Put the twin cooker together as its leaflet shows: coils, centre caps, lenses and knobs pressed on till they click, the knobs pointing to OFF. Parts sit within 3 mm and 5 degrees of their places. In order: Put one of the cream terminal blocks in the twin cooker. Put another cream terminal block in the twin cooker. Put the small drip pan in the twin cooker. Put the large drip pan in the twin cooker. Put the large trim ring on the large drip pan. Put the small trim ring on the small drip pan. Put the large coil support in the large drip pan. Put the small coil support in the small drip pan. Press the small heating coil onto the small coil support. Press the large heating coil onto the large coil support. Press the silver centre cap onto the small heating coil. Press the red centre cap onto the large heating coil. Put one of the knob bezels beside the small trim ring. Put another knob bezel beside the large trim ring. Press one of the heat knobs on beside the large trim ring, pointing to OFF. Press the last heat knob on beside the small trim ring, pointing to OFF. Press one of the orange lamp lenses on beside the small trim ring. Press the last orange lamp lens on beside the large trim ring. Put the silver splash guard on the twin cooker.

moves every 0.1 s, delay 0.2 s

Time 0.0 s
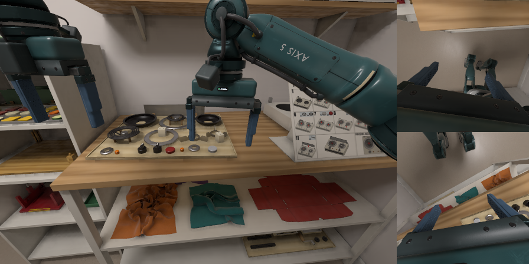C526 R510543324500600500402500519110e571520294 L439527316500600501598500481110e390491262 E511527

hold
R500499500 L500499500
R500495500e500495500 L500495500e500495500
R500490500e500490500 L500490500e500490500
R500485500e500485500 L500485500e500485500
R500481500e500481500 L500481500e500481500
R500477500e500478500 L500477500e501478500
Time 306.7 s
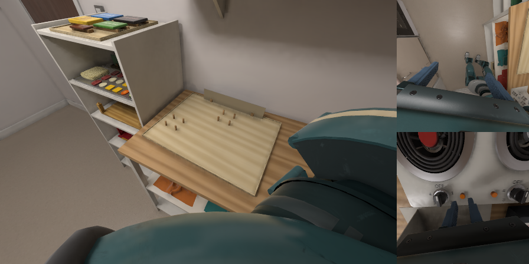C545 R684605295500600500595500468025e619530261 L394520251499600501582500557110e398484178 E466546

R500487500
R500495500
R500499500
hold
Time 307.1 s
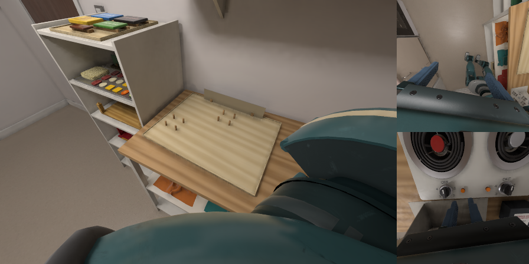C545 R684596295500600500595500468025e619526260 L394520251499600501582500557110e398484178 E466546

hold
B504502503
B515506511
R499499501 B529513522
B541519531
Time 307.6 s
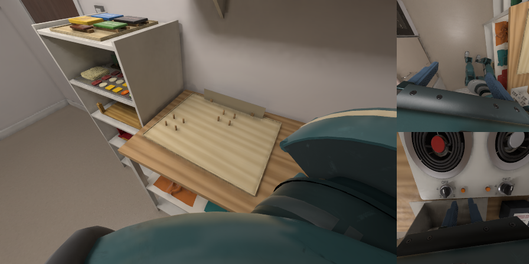C545 R684596295500600501595500468025e617526262 L394520251499600501582500557110e397484179 E466546

B547521535
B544520533
B535516526
B520509515
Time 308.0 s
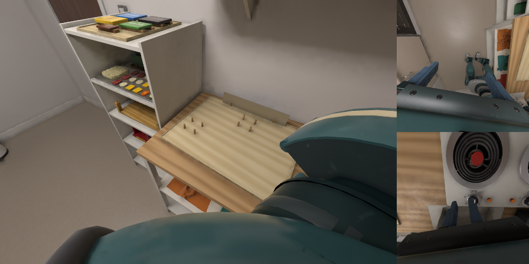C545 R684595295500600500595500468025e617526263 L394520251499600501582500557110e397484178 E466546

B509503507
B512503510
B527508520
B542513530
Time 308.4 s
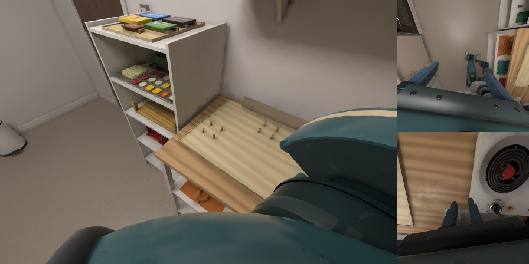C545 R684595295500600500595500468025e618526262 L394520251499600501582500557110e398484178 E466546

B549515535
B547514534
B537511527
B523507517
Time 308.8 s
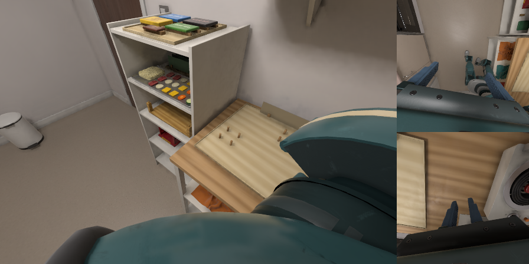C545 R684595295500600500595500468025e618526263 L394520251499600500582500557110e398484178 E466546

hold
hold
hold
hold
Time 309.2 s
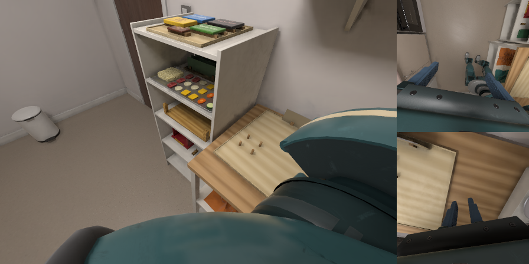C545 R684595295500600500595500468025e620526260 L394520251500600500582500557110e399484178 E466546

hold
hold
hold
hold
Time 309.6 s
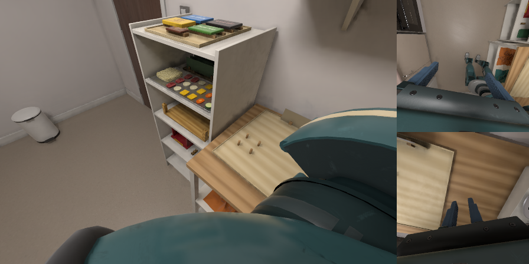C545 R684595295500600500595500468025e619526260 L394520251499600501582500557110e398484178 E466546

hold
hold
R500501500 L500502500
R500508500e500507500 L500507500e500507500
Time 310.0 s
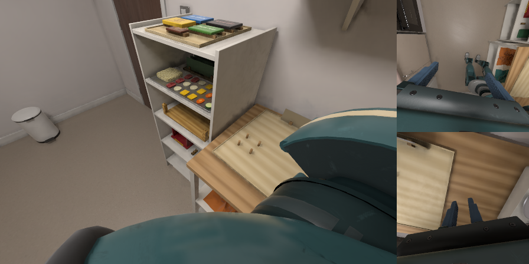C545 R684595295500600500595500468025e619526260 L394520251499600501582500557110e398484178 E466546

R500516500e500516500 L500515500e500516500
R500521501e500521500 L500521500e500521500
R500520500e500521500 L500521500e500521500
R500516500e500517500 L500516500e501517500
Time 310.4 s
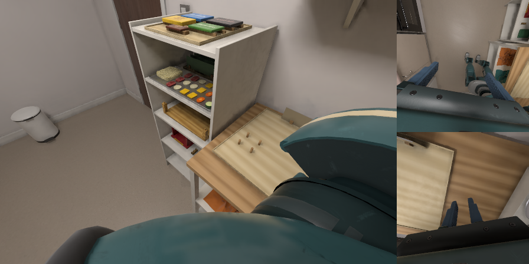C545 R684596295500600500595500468025e619528260 L394521251499600501582500557110e398485178 E466546

Le501509500
L500501500
R500500499
hold
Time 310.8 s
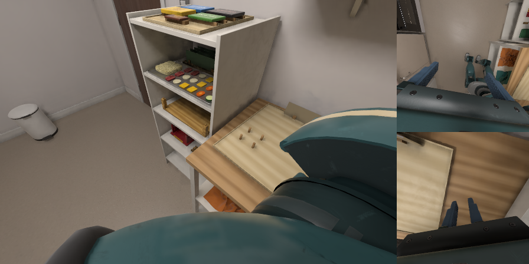C545 R684595295500600500595500468025e619526260 L394520251499600501582500557110e398484178 E466546

hold
R496500507500498500500
R492500516500496500525
R486499528500492499500
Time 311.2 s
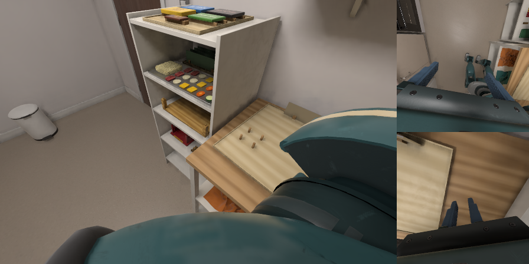C545 R683595296500600500595500469025e619526260 L394520251499600501582500557110e398484178 E466546

R481498538500488499500
R478498544500484499500
R478498545500483500500
R477498545500482500500
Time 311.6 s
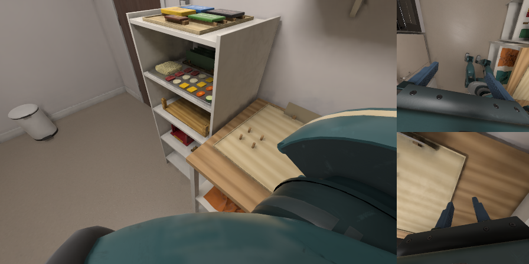C545 R676595310501600500599499485050e619523265 L394520251499600501582500557110e398484178 E466546

R479499543500482499500
R480499542500481499500
R480498541500481499500
R480498541501481499500e499506522
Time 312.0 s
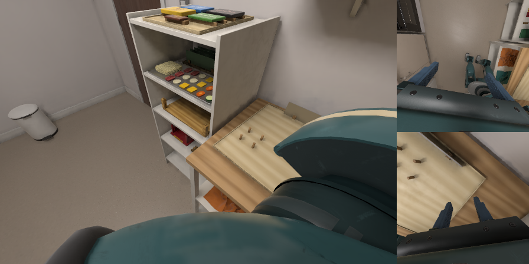C545 R668594327502600500600498509050e618522274 L394520251499600501582500557110e398484178 E466546

R479499542501481499500e498508523
R479499543501482499500
R479498544500482499500
R478498546500482499500
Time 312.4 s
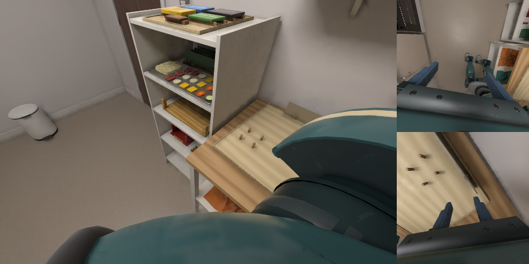C545 R659593346503600501593496537050e617524285 L394520251499600501582500557110e398484178 E466546

R476499548501482499500
R478499544501485499500
R481498539501489500500
R486499528500493500500
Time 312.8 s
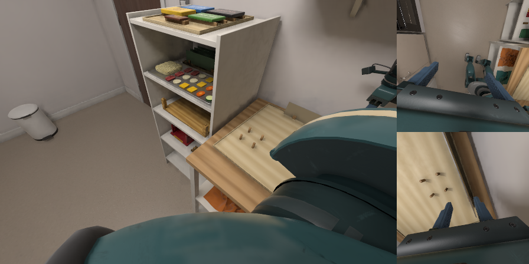C545 R649592368504600503578495562050e612529300 L394520251499600501582500557110e398484178 E466546

R490500518500496500500
R496500508
hold
R500500500
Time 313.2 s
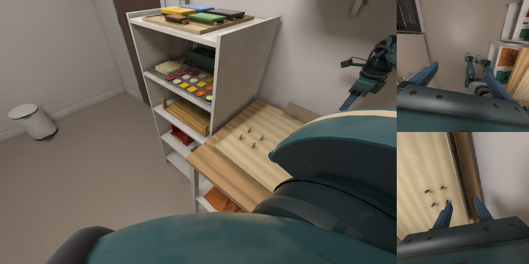C545 R644592377503600503574495568050e608534308 L394520251499600501582500557110e398484178 E466546

hold
hold
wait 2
R496504498500500499470
R493509496
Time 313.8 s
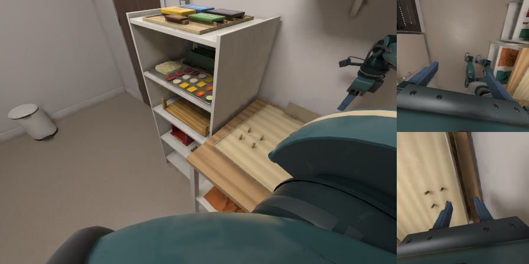C545 R644592377504600503574495567050e608534308 L394520251499600501582500557110e398484178 E466546

R495516496
R498522498
R500525500
R501526501
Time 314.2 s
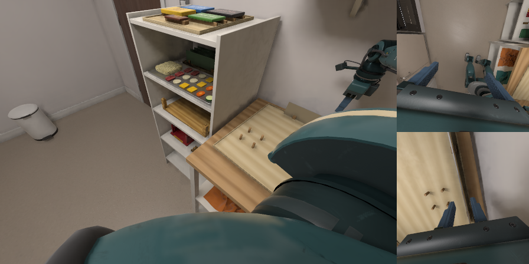C545 R642597375505600503574494567027e610533306 L394520251499600501582500557110e398484178 E466546

R501526501
R501526501
R501525501501501500500
R501525501
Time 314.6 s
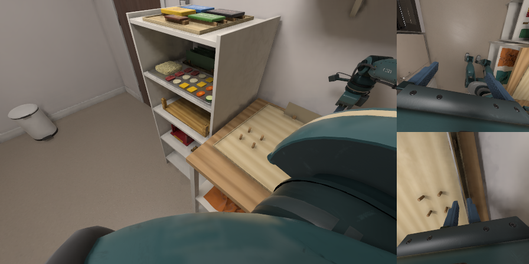C545 R642609376504600503574495567020e608536309 L394520251499600501582500557110e398484178 E466546

R501525501500500500500
R501523501
R501518501
R501513501
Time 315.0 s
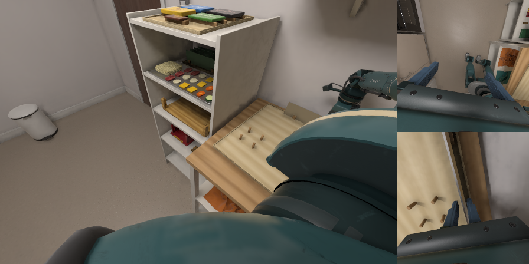C545 R643620376504600504574495567020e605541313 L394520251499600501582500557110e398484178 E466546

hold
hold
R500500500
R500500500500500500480
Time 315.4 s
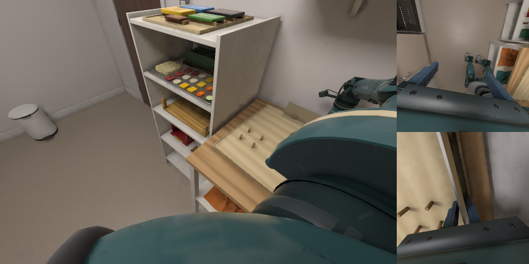C545 R643624376504600504574494567020e604543315 L394520251499600501582500557110e398484178 E466546

hold
hold
hold
hold
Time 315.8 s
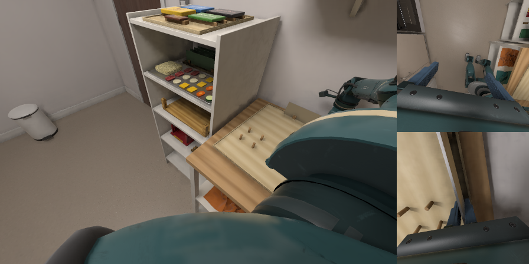C545 R643624376504600504574494567003e604543314 L394520251499600501582500557110e398484178 E466546

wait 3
R499494499
R499485499
R499473499
R500464500
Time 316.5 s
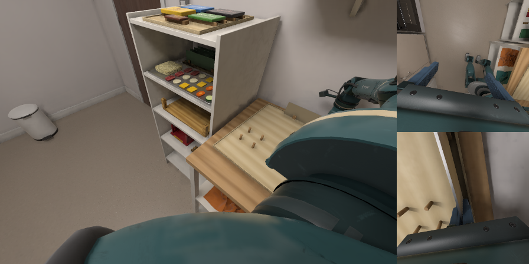C545 R643622376504600503574495567003e605541313 L394520251499600500582500557110e398484178 E466546

R500457500
R500454500
R500458500e507494489
R500464500e504498494
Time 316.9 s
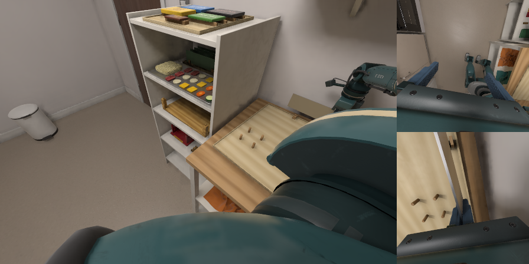C545 R643604376504600503574494567003e608535308 L394520251499600501582500557110e398484178 E466546

R500474500e502498497
R501484499e500495498
R500492500e500498499
hold
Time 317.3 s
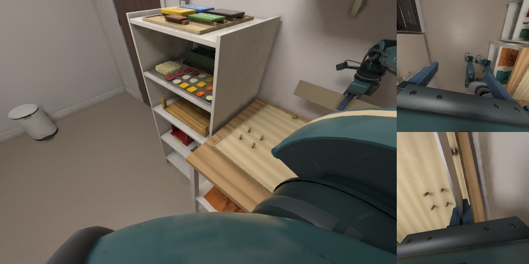C545 R643593376504600504574494567003e609533306 L394520251499600501582500557110e398484178 E466546

hold
hold
B499500500
B495499500
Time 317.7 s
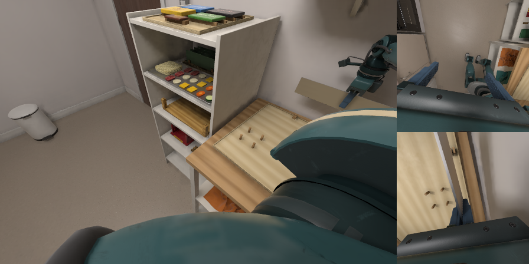C545 R643592376504600504574494567003e609533306 L394520251499600501582500557110e398484178 E466546

B486497499
B475494498
B465491497
B456490497
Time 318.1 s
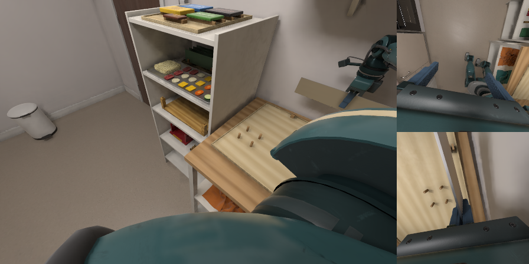C545 R643592376505600503574494567003e610533306 L394520251499600500582500557110e399484178 E466546

B448488497
B442487496
B439486496
B436485495
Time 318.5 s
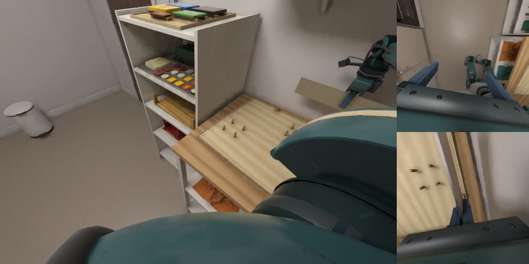C545 R643592376504600504574494567003e607533309 L394520251499600500582500557110e396484180 E466546

B434485495
B435485495
B438486496
B441486496
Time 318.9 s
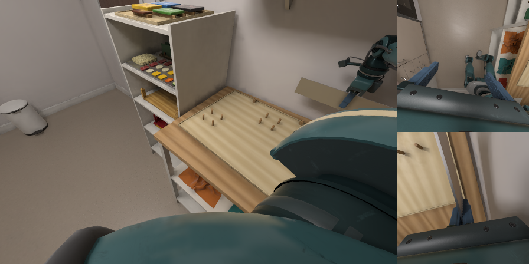C545 R643592376504600504574494567003e606533309 L394520251499600501582500557110e395484180 E466546

B445487496
B452489497
B461491498
B470493498
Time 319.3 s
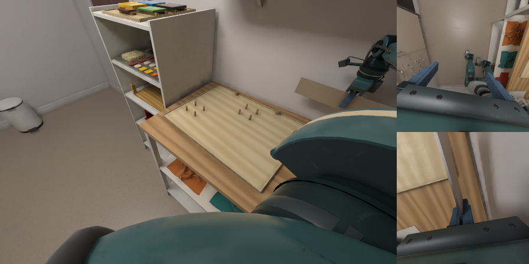C545 R643592376504600504574495567003e609533306 L394520251499600501582500557110e398484178 E466546

B480495498
B490498499
B495499500
B490497499
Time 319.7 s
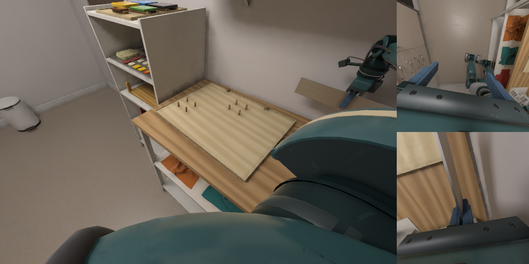C545 R643592376504600504574495567003e609533306 L394520251499600501582500557110e398484178 E466546

B479494498
B468491498
B458488497
B450486496
